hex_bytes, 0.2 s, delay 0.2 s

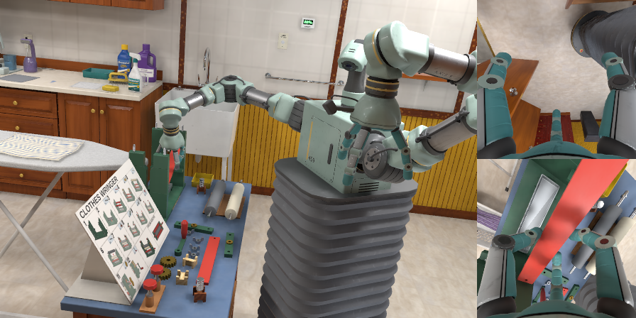R -201 664 1681, 5 95 30, 99 -2 -10, 46, tips 0 -34 147, 25 16 146, -25 16 146. L 282 312 847, 0 100 0, -37 0 93, 142, tips 0 82 147, 71 -41 147, -71 -41 147. Base. Camera 840, 3 35 94, 100 -9 0

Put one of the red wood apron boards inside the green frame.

7DD6AC8718227467F6C81800800800800800800800800800800800800800800800000800800800800800800800800800800800800
